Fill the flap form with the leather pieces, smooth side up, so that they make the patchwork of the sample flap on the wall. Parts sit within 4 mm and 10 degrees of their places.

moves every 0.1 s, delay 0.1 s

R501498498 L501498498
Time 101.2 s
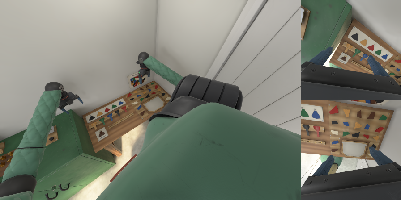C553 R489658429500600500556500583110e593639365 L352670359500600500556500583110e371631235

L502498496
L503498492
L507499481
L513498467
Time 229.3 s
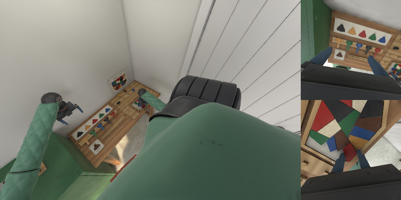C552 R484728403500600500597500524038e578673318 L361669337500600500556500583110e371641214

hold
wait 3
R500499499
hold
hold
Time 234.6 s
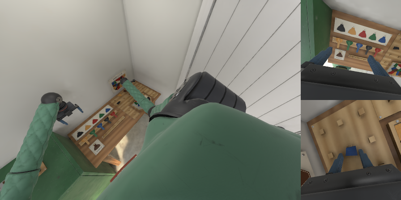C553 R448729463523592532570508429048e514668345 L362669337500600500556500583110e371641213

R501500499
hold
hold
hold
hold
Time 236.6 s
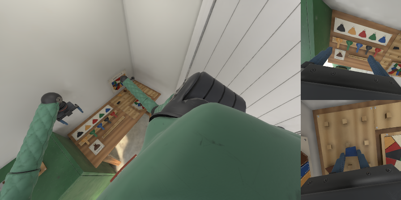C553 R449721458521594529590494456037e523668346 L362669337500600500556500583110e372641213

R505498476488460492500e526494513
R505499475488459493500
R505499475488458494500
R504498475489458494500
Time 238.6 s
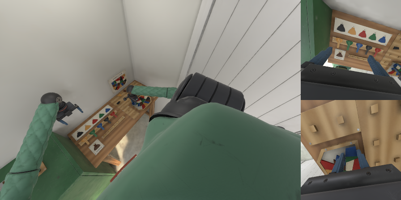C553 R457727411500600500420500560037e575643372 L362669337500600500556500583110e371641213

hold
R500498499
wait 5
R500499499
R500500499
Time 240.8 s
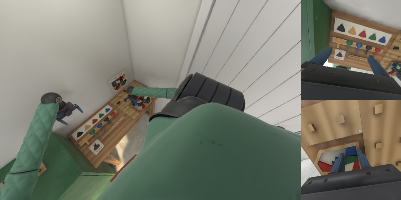C553 R457728411500600500419500559041e574643371 L362669337500600500556500583110e371641213

R501495499
hold
hold
R498496501500502500500
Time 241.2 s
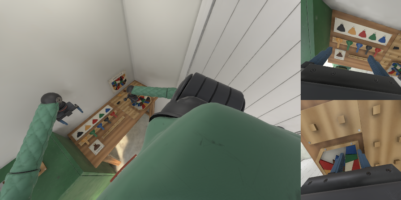C553 R457727411500600500419500559041e575643371 L362669337500600500556500583110e371641213

R495493506500506500500
R488492517500514500500
R480493529500523500500
R472495540501532500500
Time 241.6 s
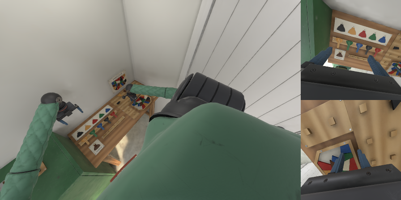C553 R453725416500600499429500571041e571645372 L361669337500600500556500583110e371641213

R468497546501537500500
R466498549501540500500
R465498550501541500500
R466497549501540500500
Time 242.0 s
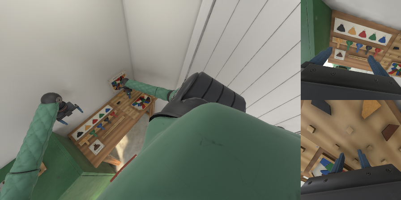C553 R440725437500600499477501597041e551651371 L362669337500600500556500583110e371641213

R470497544501536500500
R475497537501530500500
R481498528501523500500
R489498516501514500500
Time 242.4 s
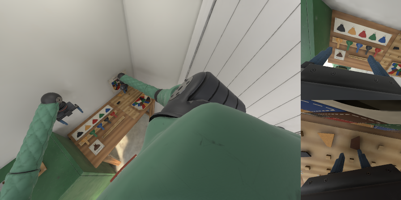C553 R428725454500600499526501597041e526650373 L362669336500600500556500583110e372641213

R495498507501507500500
R499498502
hold
R501498499501500500500
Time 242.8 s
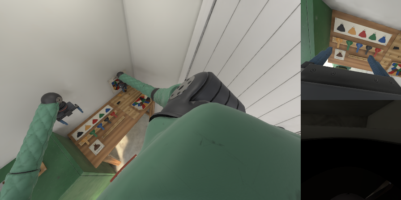C553 R425725458500600499535501594041e519648374 L362669336500600500556500583110e372641213

R500498499
R500499499
R501504498
R501509498
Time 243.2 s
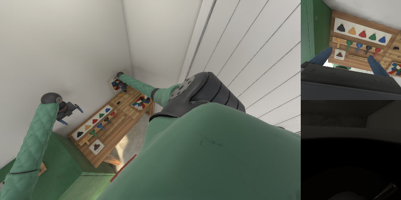C553 R425725458500600500535500594041e519648374 L362669336500600500556500583110e371641213

R501508498
R501503499
R501500499
hold
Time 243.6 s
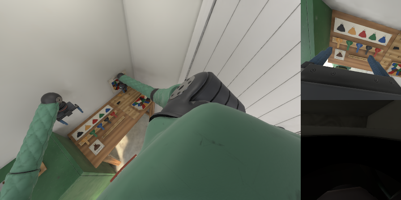C553 R426729458500600500535500594041e518649373 L362669336500600500556500583110e372641213

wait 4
R501497499
hold
hold
hold
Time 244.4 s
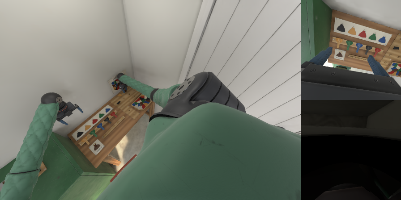C553 R426729458500600500535500594041e518649373 L362669336500600500556500583110e371641213

R501498498500500500495
hold
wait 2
R501498499500500500493
hold
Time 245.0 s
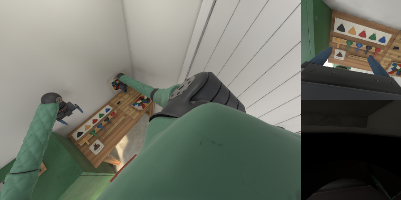C553 R426729458500600500535500594036e518649373 L362669336500600500556500583110e371641213

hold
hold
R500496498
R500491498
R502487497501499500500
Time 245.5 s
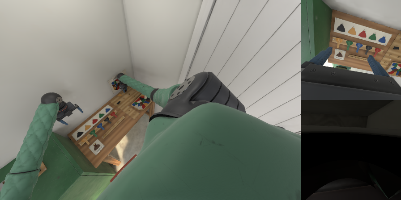C553 R426729458500600500535500594030e518649373 L362669336500600500556500583110e371641213

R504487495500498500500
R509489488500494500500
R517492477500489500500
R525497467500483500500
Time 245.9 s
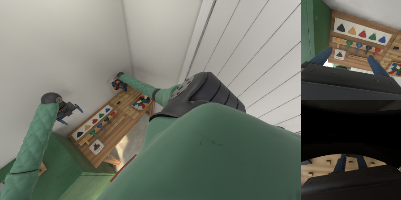C553 R427724455500600500531500595030e523650373 L362669336500600500556500583110e372641213

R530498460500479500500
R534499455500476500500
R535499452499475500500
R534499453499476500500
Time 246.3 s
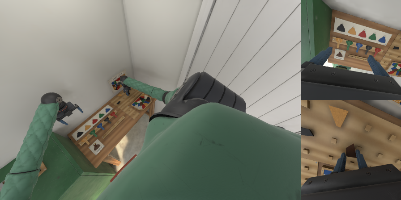C553 R440724439500600501501499600031e546653369 L362669336500600500556500583110e371641213

R535499453499476500500e545496493
R534499455499476500500e542493494
R534499455500476500500e541489496
R529502461500479500500e533489498
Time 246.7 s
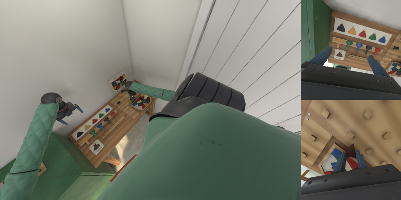C553 R454724420500600500466500594030e568650366 L362669337500600500556500583110e371641213

R523508469499484500500e522493498
R515510479499489500500e510498498
R509509487500494500500
R504505495500497500500
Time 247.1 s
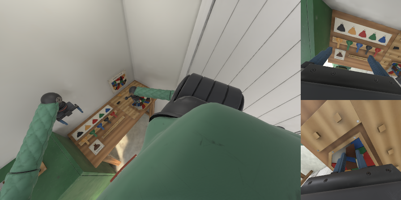C552 R464727407500600500444500583030e581646365 L361669337500600500556500583110e370641214

hold
hold
R500498498
hold
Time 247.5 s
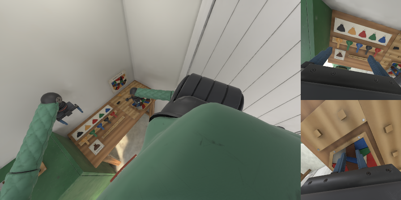C553 R465728406500600500441500581030e582646365 L362669337500600500556500583110e371641213

hold
hold
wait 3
R501499499499501501500
R501500499499501502500
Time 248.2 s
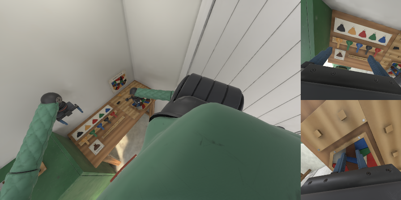C553 R465728406500600500442500581030e582646365 L362669337500600500556500583110e371641213

R501501499
R500501499500500501500
R500500500
hold
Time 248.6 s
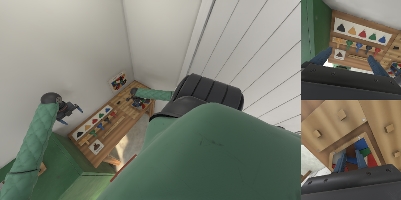C553 R465730406498600499442500582030e582646364 L361669337500600500556500583110e370641213

hold
hold
R501498499500500500504
hold
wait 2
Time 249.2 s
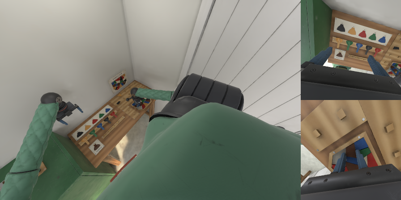C553 R465730406498600499442500582034e583646364 L361669337500600500556500583110e371641213

R500495498
R500490498
R500489499
hold
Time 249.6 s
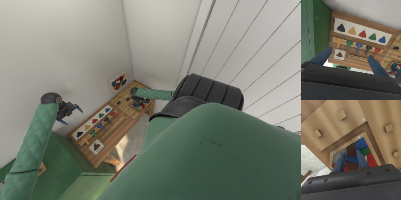C553 R465728406498600499442500582034e583646364 L361669337500600500556500583110e371641213

R501497499
hold
hold
R497496499500502500524
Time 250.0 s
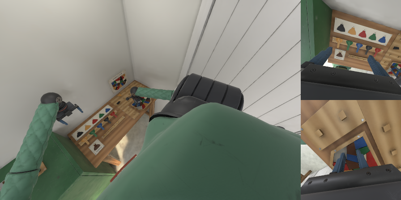C553 R465727406498600499442500582034e583645365 L361669337500600500556500583110e371641213

R491493500500505500500
R480492502500512500500
R468493505500520499500
R455495507500528499500
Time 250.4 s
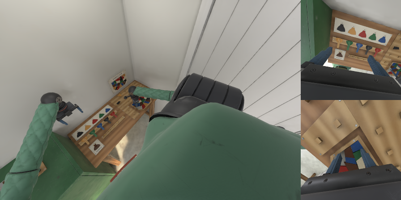C553 R459725407498600499453500588058e579647364 L361669337500600500556500583110e370641213

R448497508500532499500
R446498507501533499500e431528486
R446497508501533499500
R448497508501532499500
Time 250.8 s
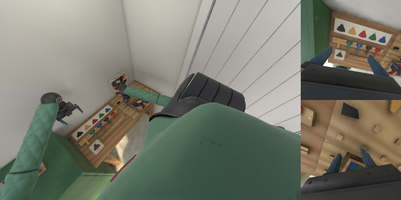C553 R437724411499600499499501600058e556659359 L362669337500600500556500583110e371641213

R450497507501531499500
R459499505501526499500
R471500504501519500500
R483500502501511500500
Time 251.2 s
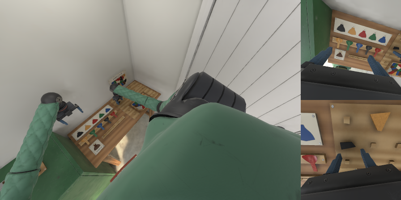C553 R418724414500600500540500592058e532664354 L362669337500600500556500583110e372641213

R492499501500506500500
R497498500
hold
hold
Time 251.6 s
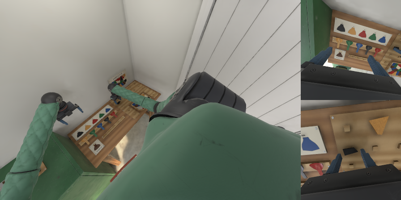C553 R414725415500600499547500588058e525665353 L362669337500600500556500583110e371641214

hold
hold
R501505499
R501510499
R501508499
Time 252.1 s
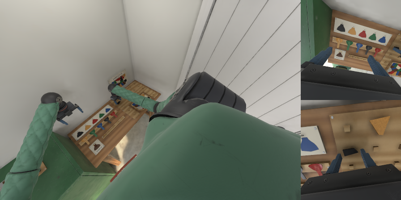C553 R414727415500600500547500588058e525665353 L362669337500600500556500583110e371641214

R500503499
hold
R500499498
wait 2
R501498499501500501487
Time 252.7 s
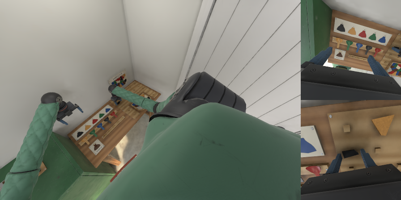C553 R414729415500600500547500588058e525665352 L362669337500600500556500583110e371641214

hold
R500498499500500500500
hold
R500497499
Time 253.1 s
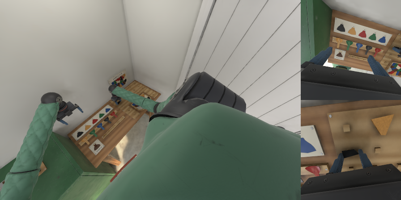C553 R414729415500600500547500588047e525665352 L362669337500600500556500583110e371641214

R501494499
R501490499
R504487498500499500500
R509487496500497500500
